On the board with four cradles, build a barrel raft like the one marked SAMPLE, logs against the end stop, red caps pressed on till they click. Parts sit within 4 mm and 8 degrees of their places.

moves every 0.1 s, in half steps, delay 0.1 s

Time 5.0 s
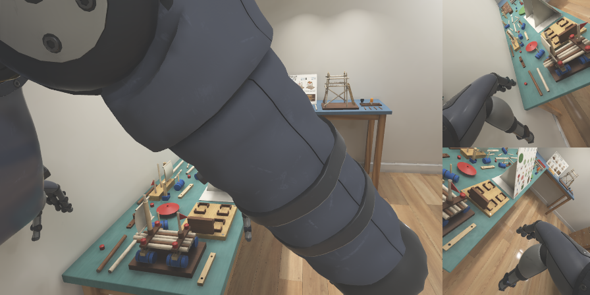C520 R515608413500600500513500599096t515488623i521606624m504606625r487607622l472604602e539553313 L395595408500600500487500401096t515512623i521394624m504394625r487393622l472396602e363571314

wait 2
Li501500500r500511501l500502501
Li502500500m501500500r500542494l502524507
Lm502500500r502564467l506554496
Lr503553448l507562468
Li501500500r502525453l504540454
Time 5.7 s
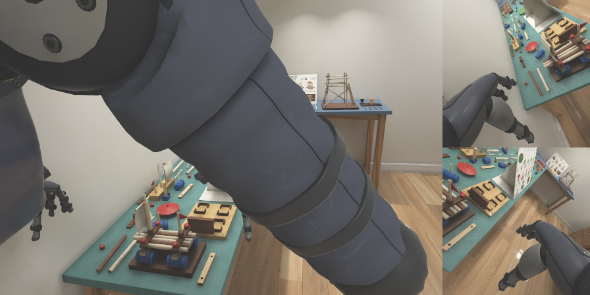C520 R515608413500600500513500599096t515488623i521606624m504606625r487607622l472604602e539553313 L395595409500600500487500401096t515512623i523395624m505394625r488448605l476435606e363571314

Lr501504475
Ll501500485
Lr500500498l501500497
Lr500500498l501500496
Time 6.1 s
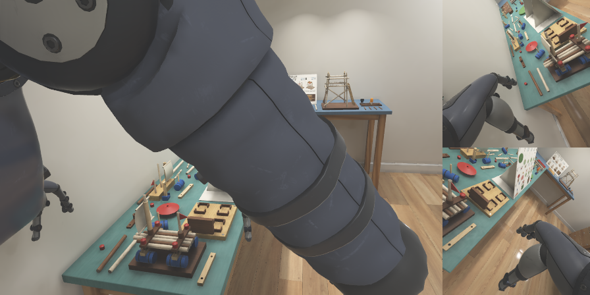C520 R516608413500600500513500599096t515488623i521606624m504606625r487607622l472604602e539553313 L395595408500600500487500401096t515512623i524395624m506394625r490460568l478461563e363571314

Ri501500500r500489501l500498501 Ll500499497
Ri502500500m501500500r500458494l502476507 Ll500500498
Rm502500500r502436467l506446496 Ll500500499
Rm502500500r503447447l507438468
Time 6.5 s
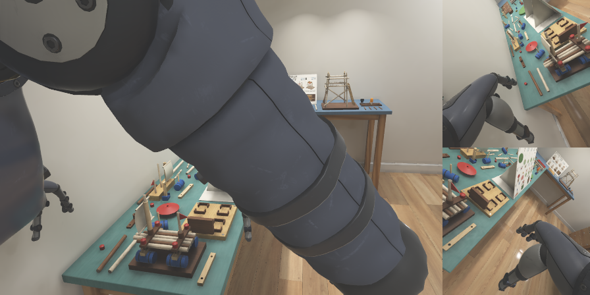C520 R516608413500600500513500599096t515488623i522605624m504606625r487579621l473591608e539553313 L395595409500600500487500401096t515512623i524395624m506394625r490460566l479461560e363571314

Ri501500500r502475452l504460454
hold
Rl501500485
Rr500500498l501500497
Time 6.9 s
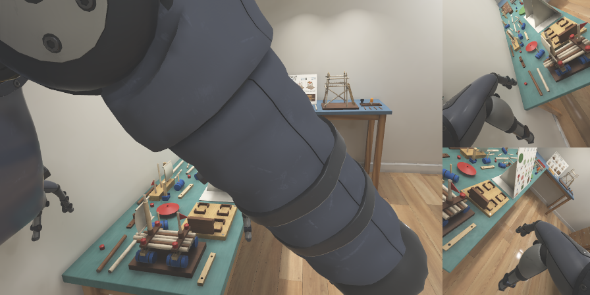C520 R516608413500600500513500599096t515488623i524605624m506606625r490540569l478539566e539553313 L395595409500600500487500401096t515512623i524395624m506394625r490460566l478461560e363571314

Rl501500498 B500500498
B502500493
Rl500500498 B504500486
Rl500500498 B505500478
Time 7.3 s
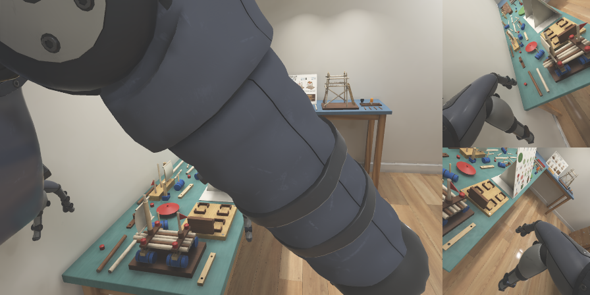C520 R517608412500600500514500599096t515488623i524605624m506606625r490540567l479539562e539553311 L397595409500600500486500401096t515512623i524395624m506394625r490460566l478461560e364571316

B506500471
R501500499 L503500500 B508500465
R503500497 B510500459
B511500453
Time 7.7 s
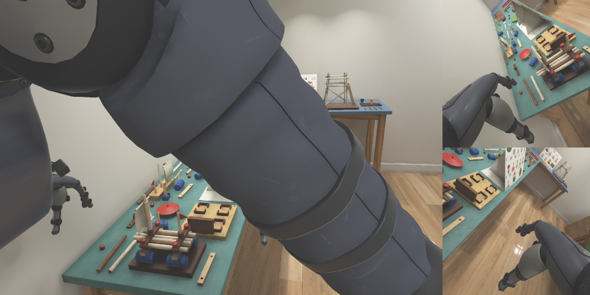C520 R529608407500600500523500597096t515488623i524605624m506606625r490540567l478539560e542553303 L409595415500600500476500403096t515512623i524395624m506394625r490460566l478461560e368571326

L501500501 B512499447
B514499442
B515499438
B516499434
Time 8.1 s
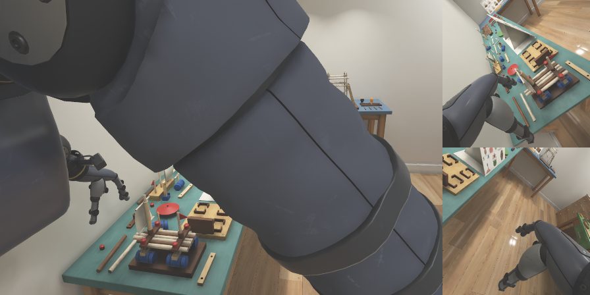C520 R547608396500600500537500593096t515488623i524605624m506606625r490540567l478539560e544553293 L429595422500600500462500407096t515512623i524395624m506394625r490460566l478461560e375571338

R501500499 L501500499 B517499429
B518499425
B518499423
B519499421
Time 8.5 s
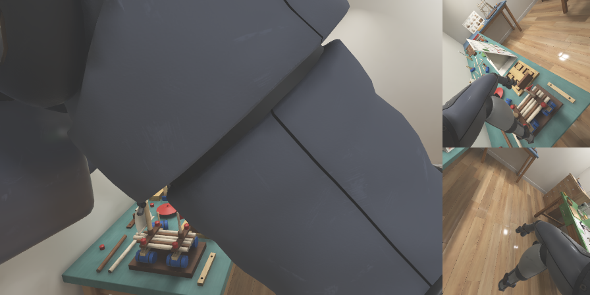C520 R572608372500600500559500581096t515488623i524605624m506606625r490540567l478539560e544553270 L465595426500600500441500419096t515512623i524395624m506394625r490460566l478461560e393571361

B519498419
B520498417
B520498417
B520498418
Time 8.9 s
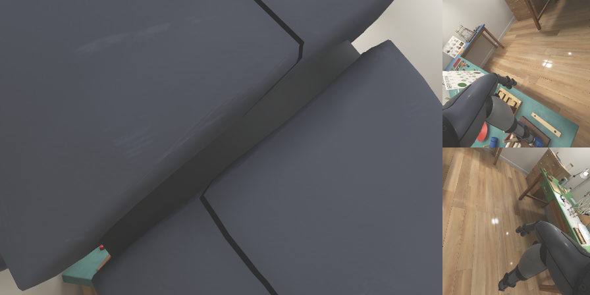C520 R592608342500600500577500564096t515488623i524605624m506606625r490540567l478539560e539553251 L501595421500600500423500437096t515512623i524395624m506394625r490460566l478461560e416571376

B519498419
B519498420
B519498422
B518498425
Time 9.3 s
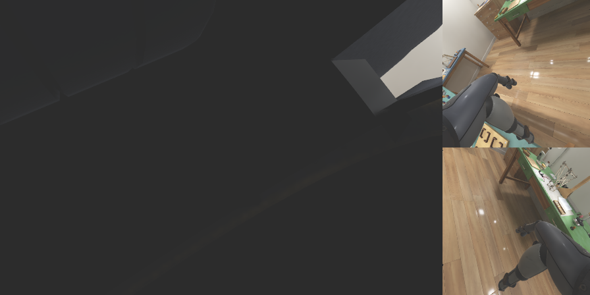C520 R603608308500600500591500542096t515488623i524605624m506606625r490540567l478539560e529553233 L535595408500600500409500458096t515512623i524395624m506394625r490460566l478461560e441571385

B517498428
B516498431
B515499436
B514499441
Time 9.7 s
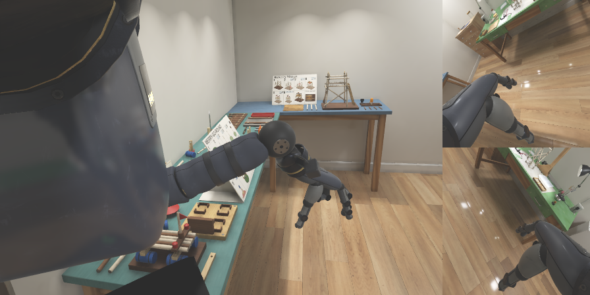C520 R605608277500600500598500521096t515488623i524605624m506606625r490540567l478539560e517553221 L561595389500600500402500479096t515512623i524395624m506394625r490460566l478461560e463571388

B513499444
B512499449
B511499455
R500498503 B509499461
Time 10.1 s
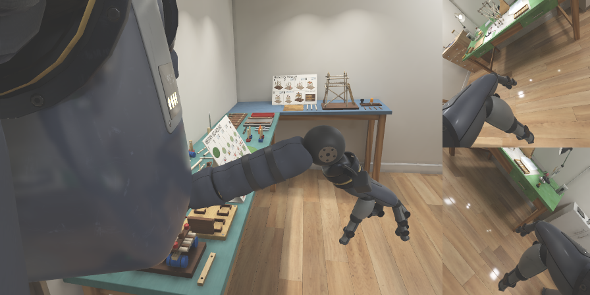C520 R602608254500600500600500504096t515488623i524605624m506606625r490540567l478539560e506553213 L577595372500600500400500496096t515512623i524395624m506394625r490460566l478461560e480571387

B507499468
B506499475
L498498504 B505499481
B503499487
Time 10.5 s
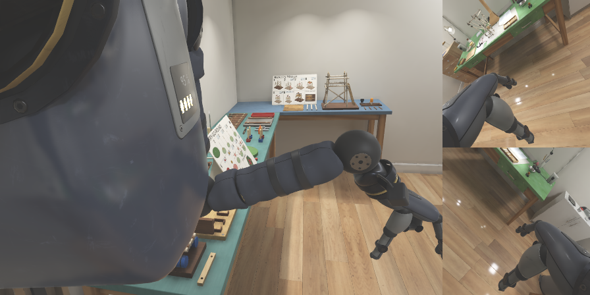C520 R599608242500600500600500495096t515488623i524605624m506606625r490540567l478539560e501553210 L585595361500600500400500505096t515512623i524395624m506394625r490460566l478461560e489571385

R501500501 L500500503
hold
hold
R499500501
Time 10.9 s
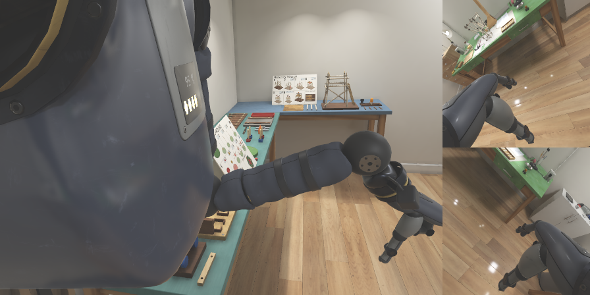C520 R599608240500600500600500494096t515488623i524605624m506606625r490540567l478539560e500553210 L586595360500600500400500506096t515512623i524395624m506394625r490460566l478461560e490571385

hold
hold
hold
hold
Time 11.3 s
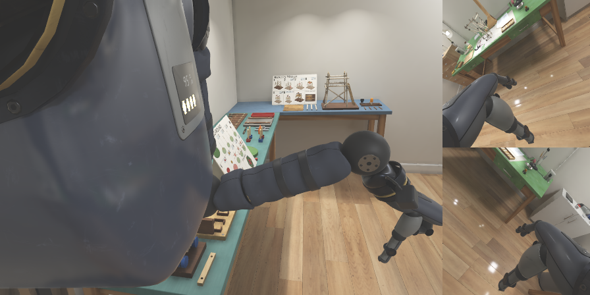C520 R599608240500600500600500494096t515488623i524605624m506606625r490540567l478539560e500554210 L586595360500600500400500506096t515512623i524395624m506394625r490460566l478461560e490571385

R490474501 L500472500e516494526 B500500500
R479448500 L500444500e529492535
R470424500 L500422500e539494519
R463408501 L499414499
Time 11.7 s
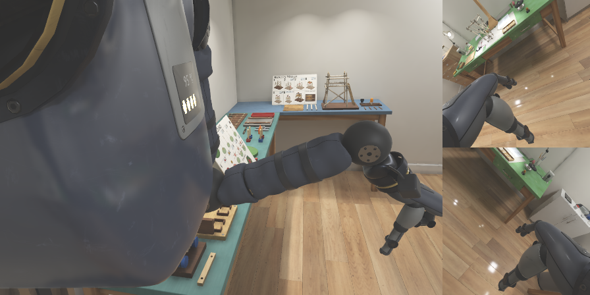C520 R596600240500600500600500494096t515488623i524605624m506606625r490540567l478539560e498551206 L586587360500600500400500507096t515512623i524395624m506394625r490460566l478461560e495570390

R460396501 L500426500
R457396501 L500450500
R460400501 L500474500
R464408502
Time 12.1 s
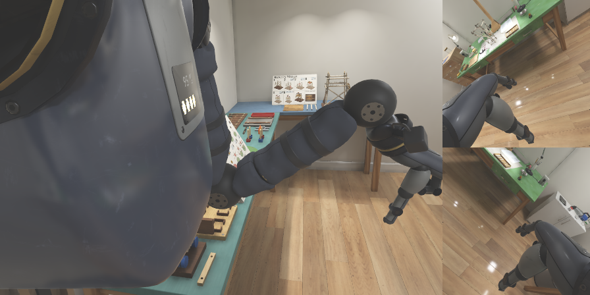C520 R588580240501600500600499494096t515488623i524605624m506606625r490540567l478539560e495546200 L586574359500600500400500506096t515512623i524395624m506394625r490460566l478461560e501569390

R472428501
R482452500
R492474500 L500500500
hold
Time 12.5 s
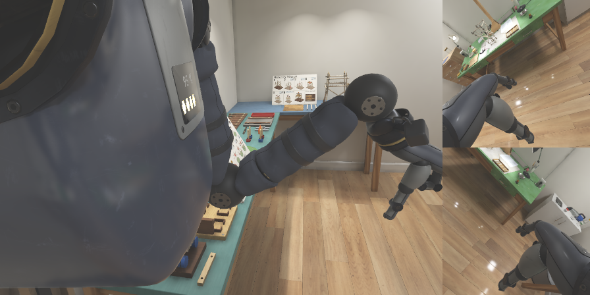C520 R582565240501600500600499494096t515488623i524605624m506606625r490540567l478539560e495540195 L586573360500600500400500506096t515512623i524395624m506394625r490460566l478461560e502569389

hold
hold
hold
B502500502
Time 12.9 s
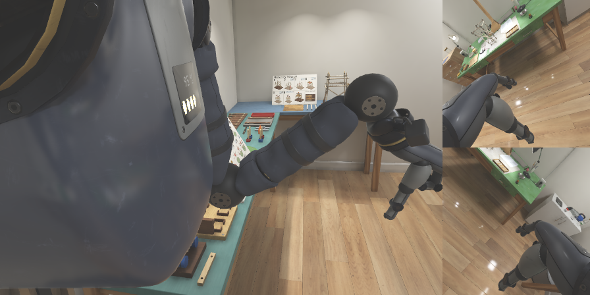C520 R581563240500600500600500494096t515488623i524605624m506606625r490540567l478539560e496540195 L586573360500600500400500507096t515512623i524395624m506394625r490460566l478461560e502569389

B506500507
B510500513
B515500519
B519500524
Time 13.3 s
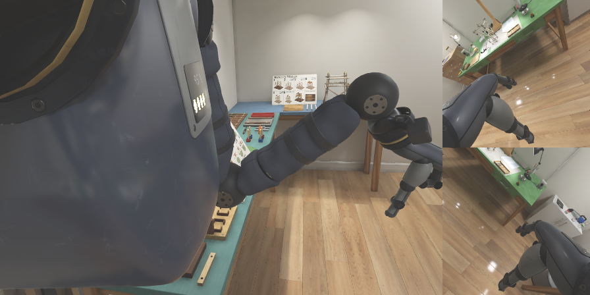C520 R586563242500600500600500496096t515488623i524605624m506606625r490540567l478539560e500540195 L588572362500600500400500505096t515512623i524395624m506394625r490460566l478461560e503569390

L503502503 B523501530
B527501535
R500500503 B531501538
R503500503 B535502543
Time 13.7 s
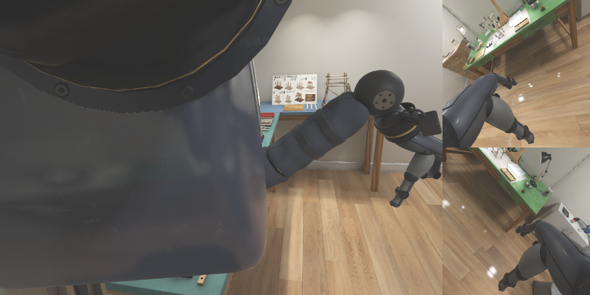C520 R605563254500600500600500505096t515488623i524605624m506606625r490540567l478539560e526540199 L596573373500600500400500495096t515512623i524395624m506394625r490460566l478461560e509569393

B539502548
B543503551
B546503554
B549503557
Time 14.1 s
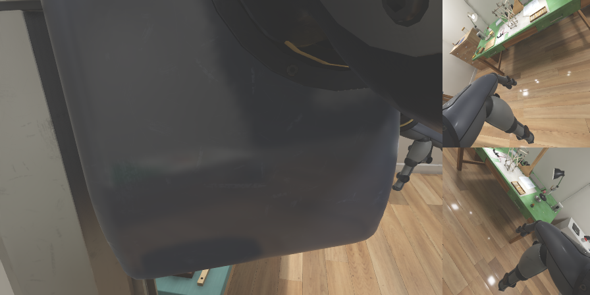C520 R632563276500600500598500520096t515488623i524605624m506606625r490540567l478539560e561540209 L605573392500600500402500480096t515512623i524395624m506394625r490460566l478461560e516569398

R500500503 L500500503 B552504559
B555504563
B558504564
B561505567
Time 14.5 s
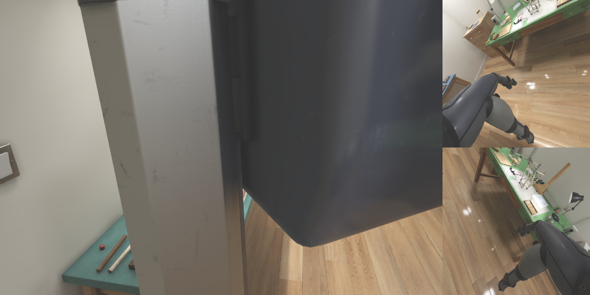C520 R661563308500600500592500539096t515488623i524605624m506606625r490540567l478539560e604540230 L612573417500600500408500462096t515512623i524395624m506394625r490460566l478461560e523569407

B563505570
B565505570
B567505572
B569506575
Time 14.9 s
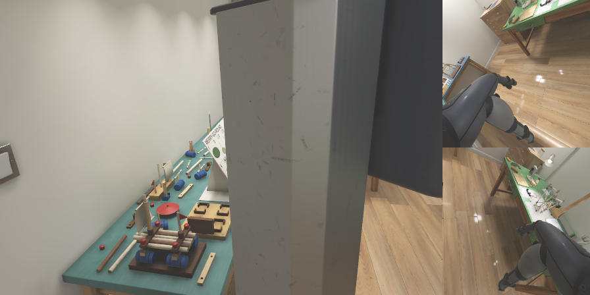C520 R686564354500600500581500559096t515488623i524605624m506606625r490540567l478539560e649540264 L614573449500600500419500442096t515512623i524395624m506394625r490460566l478461560e530569419

R498500504 B570506577
B572506577
B573506578
B573506579
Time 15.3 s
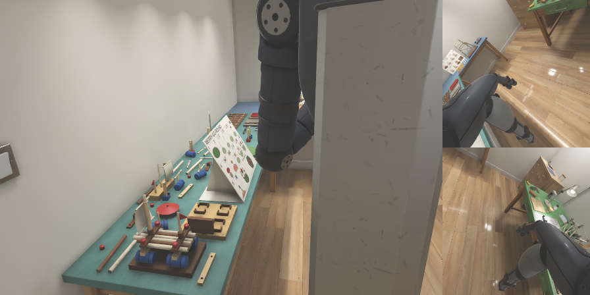C520 R702564409500600500564500577096t515488623i524605624m506606625r490540567l478539560e688540313 L609573483500600500436500424096t515512623i524395624m506394625r490460566l478461560e535569433

L496500501 B573506580
B573506581
B574507581
B574507581
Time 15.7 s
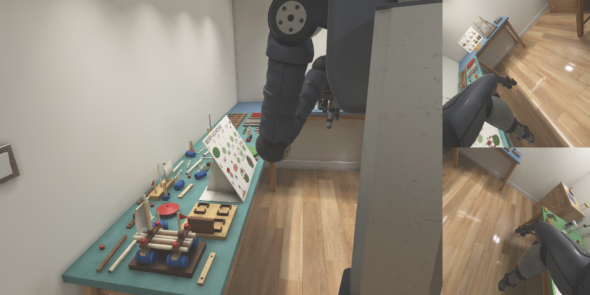C520 R704564468500600500542500591096t515488623i524605624m506606625r490540567l478539560e714540372 L594572516500600500457500410096t515512623i524395624m506394625r490460566l478461560e535569448

B573506579
B572506577
B571506577
B570506575
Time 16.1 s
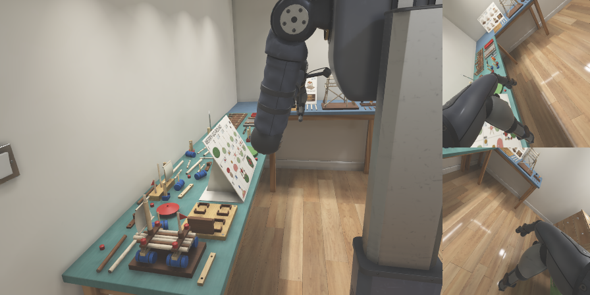C520 R690564525500600500518500598096t515488623i524605624m506606625r490540567l478539560e725540434 L572573543500600500482500402096t515512623i524395624m506394625r490460566l478461560e532569463

B568506573
B567505571
B565505567
L499500499 B562505566
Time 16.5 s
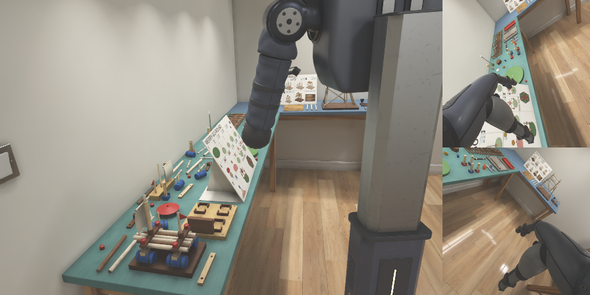C520 R669564568500600500497500600096t515488623i524605624m506606625r490540567l478539560e722540479 L549573561500600500502500400096t515512623i524395624m506394625r490460566l478461560e528569473

B560504563
R499498496 B558504558
B555503557
B552503553
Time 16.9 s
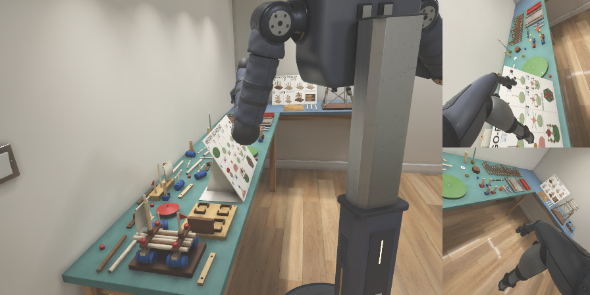C520 R634564609500600500474500597096t515488623i524605624m506606625r490540567l478539560e705540542 L520573575500600500525500403096t515512623i524395624m506394625r490460566l478461560e518569486

R500498497 B549502550
B546502547
B542502544
B539501539
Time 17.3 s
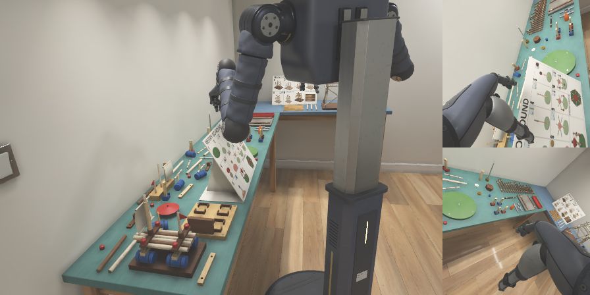C520 R605564633500600500459500591096t515488623i524605624m506606625r490540567l478539560e686540578 L498573581500600500541500409096t515512623i524395624m506394625r490460566l478461560e511569492

L501498499 B535501534
B531501532
B527501528
R503498497 B524500522
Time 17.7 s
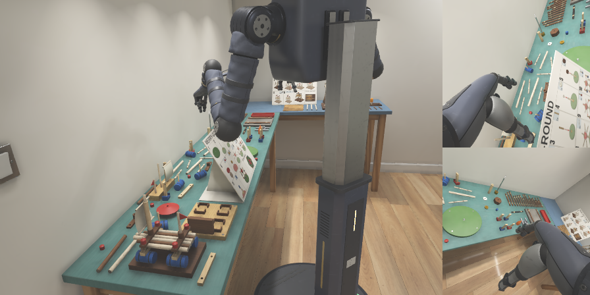C520 R584564646500600500449500586096t515488623i524605624m506606625r490540567l478539560e669540601 L482573583500600500551500414096t515512623i524395624m506394625r490460566l478461560e505569496

B520500518
B515500516
L503500500 B511500513
B507500508
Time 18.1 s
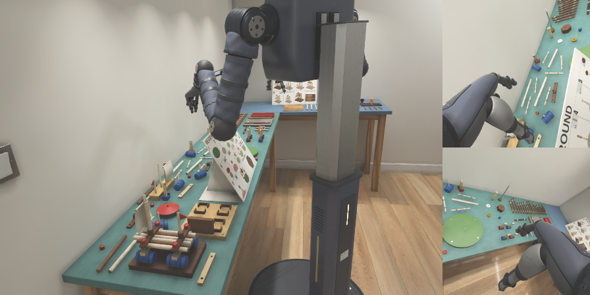C520 R573564652500600500445500584096t515488623i524605624m506606625r490540567l478539560e661540611 L475573584500600500555500416096t515512623i524395624m506394625r490460566l478461560e502569499

R503498497 B503500505
B500500506
B500500512
B500500521
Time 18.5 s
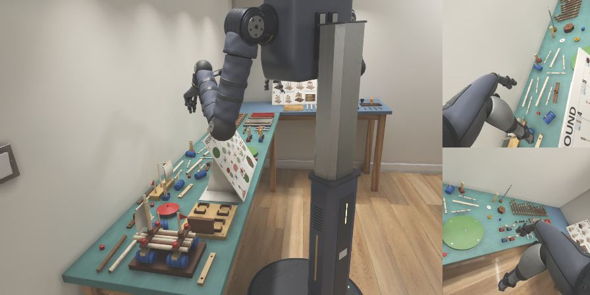C520 R571563652500600500444500583096t515488623i524605624m506606625r490540567l478539560e659540613 L474573583500600500556500417096t515512623i524395624m506394625r490460566l478461560e502569498

R497500500 L496500498 B500500528
B500500534
R496500498 B500500541
B499500548
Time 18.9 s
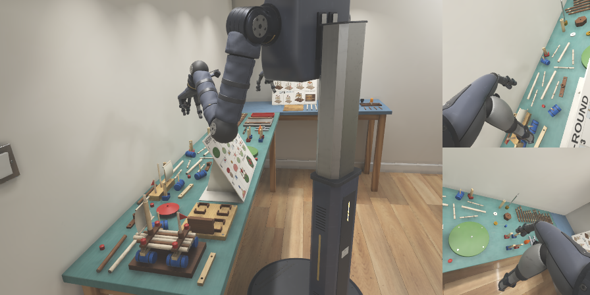C520 R557564651500600500435500576096t515488623i524605624m506606625r490540567l478539560e649540620 L467573572500600500564500423096t515512623i524395624m506394625r490460566l478461560e504569490

B499500553
B500500559
L500500497 B500500564
R497500500 B500500569
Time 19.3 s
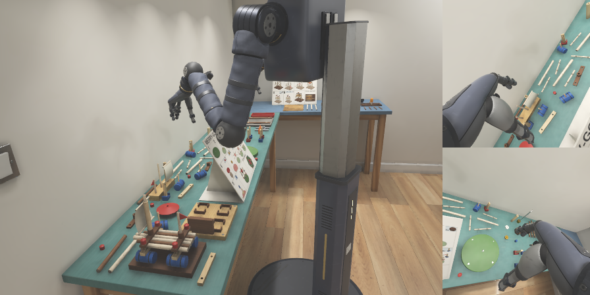C520 R533564644500600500423500564096t515488623i524605624m506606625r490540567l478539560e629540630 L459573550500600500577500436096t515512623i524395624m506394625r490460566l478461560e510569476

B500500572
B500500576
B499500578
B499500580
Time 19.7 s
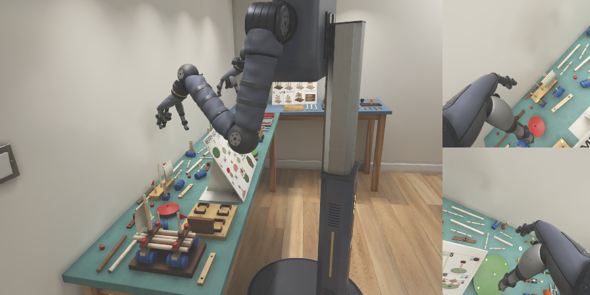C520 R504564629500600500410500544096t515488623i524605624m506606625r490540567l478539560e601540638 L454573521500600500590500456096t515512623i524395624m506394625r490460566l478461560e521569461

B500500581
B500500582
R499500499 B499500582
B499500581
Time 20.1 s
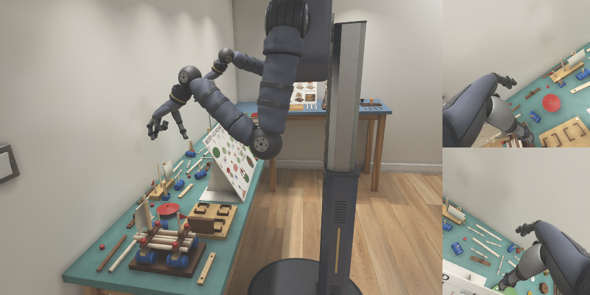C520 R478564606500600500402500520096t515488623i524605624m506606625r490540567l478539560e569540639 L457573489500600500598500479096t515512623i524395624m506394625r490460566l478461560e536569447

B500500579
B500500576
B500500572
B499500568
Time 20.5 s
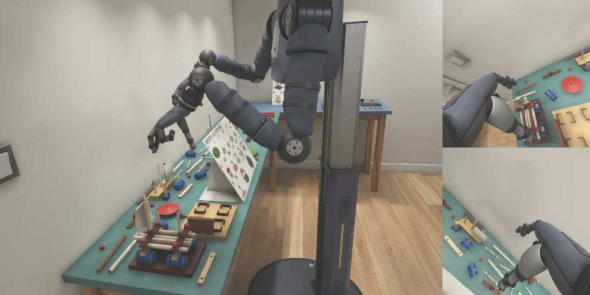C520 R462564583500600500400500499096t515488623i524605624m506606625r490540567l478539560e547540635 L465573463500600500600500500096t515512623i524395624m506394625r490460566l478461560e549569440

B499500564
B500500559
R501500501 B500500553
B500500546
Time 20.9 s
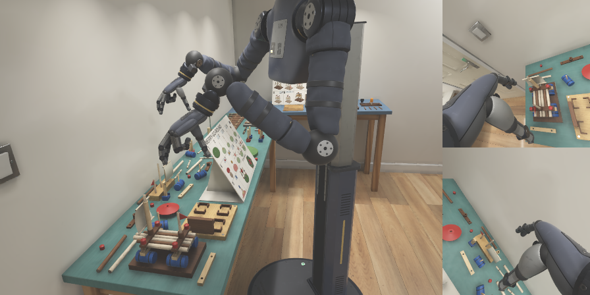C520 R450564556500600500402500478096t515488623i524605624m506606625r490540567l478539560e520540623 L479573440500600500598500521096t515512623i524395624m506394625r490460566l478461560e568569435

R500500503 L499500501 B500500539
B500500532
B499500525
B500500518
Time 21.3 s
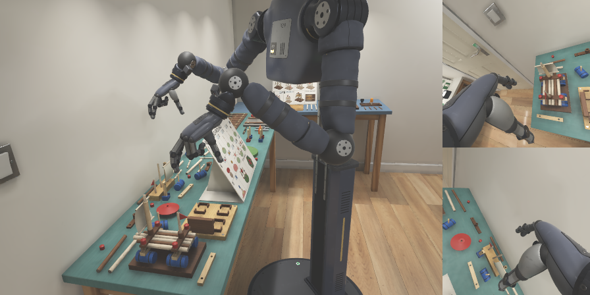C520 R447564542500600500405500469096t515488623i524605624m506606625r490540567l478539560e509540617 L487573430500600500595500531096t515512623i524395624m506394625r490460566l478461560e576569434

R503500503 L500500503 B500500511
R500500503
hold
hold
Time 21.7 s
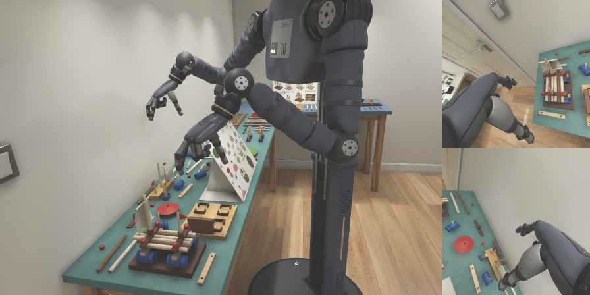C520 R446564540500600500406500467096t515488623i524605624m506606625r490540567l478539560e507540615 L488573428500600500594500533096t515512623i524395624m506394625r490460566l478461560e578569434

hold
hold
R501530507501488501500t500502501i500496501m500498500
R500564518504472502500t500510501i500486501m500489500
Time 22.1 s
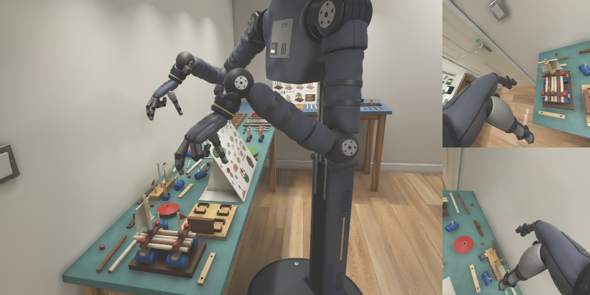C520 R446566541499600500407500463096t515488623i524605625m506606625r490540567l478539560e509539617 L488573428500600500594500533096t515512623i524395624m506394625r490460566l478461560e578569434

R503592530506460503500t500511501i500486501m500488500
R504612534506452503500t500514501i500489500m500488500
R504622537506448503500t500505500m500495500
R502624536505446506500t500505500m500495500
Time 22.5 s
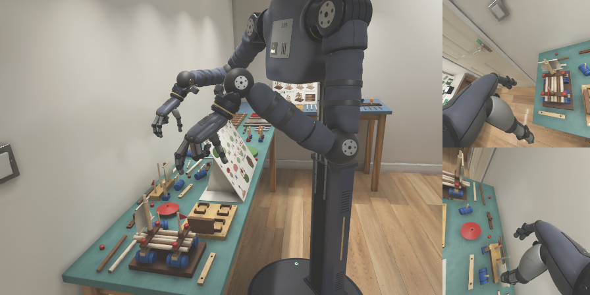C520 R447589548497600505425501434074t515502625i524590626m506593625r490540567l478539560e515535624 L488573429500600500594500533096t515512623i524395624m506394625r490460566l478461560e578569434

R502626536504446507500t500503500i500498500m500498500r500500499l501500499
R504622537504448507500t500508500i500496500m500496500r500501498l501500498
R504610534503452506500t500502500i500499500m500499500r500501500l500500499
R503600530503456506500t500499500i500502500
